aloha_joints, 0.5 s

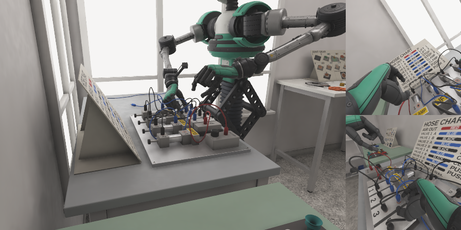R joints 74 7 -107 83 -108 17 -124, 357 240 64, -42 50 -76, 76 65 0, 16, tips 16 24 124, 15 67 125, 6 43 74, -10 40 66, -21 39 60. L joints 85 123 -112 125 39 10 40, 372 436 191, 57 -16 -81, -81 7 -59, 15, tips 15 -26 124, 15 -68 125, 6 -44 74, -10 -40 66, -21 -39 59. Torso joints 350. Base. Camera 698 1172 365, -28 -91 -31, -95 30 0
[1.483, 2.151, -1.954, 2.182, 0.684, 0.170, 0.706, 0.15, 0.015, -0.026, 0.124, 0.015, -0.068, 0.125, 0.006, -0.044, 0.074, -0.010, -0.040, 0.066, -0.021, -0.039, 0.059, 1.292, 0.129, -1.870, 1.456, -1.878, 0.289, -2.165, 0.17, 0.016, 0.024, 0.124, 0.015, 0.067, 0.125, 0.006, 0.043, 0.074, -0.010, 0.040, 0.066, -0.021, 0.039, 0.060, 0.350, 0.000, 0.000, 0.000]

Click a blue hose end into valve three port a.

[1.485, 2.151, -1.956, 2.181, 0.684, 0.170, 0.705, 0.15, 0.015, -0.026, 0.124, 0.015, -0.067, 0.125, 0.006, -0.044, 0.074, -0.010, -0.040, 0.066, -0.021, -0.039, 0.059, 1.321, 0.133, -1.839, 1.505, -1.924, 0.336, -2.092, 0.13, 0.014, 0.027, 0.125, 0.015, 0.066, 0.125, 0.006, 0.043, 0.075, -0.010, 0.040, 0.066, -0.021, 0.039, 0.060, 0.351, 0.000, 0.000, 0.000]
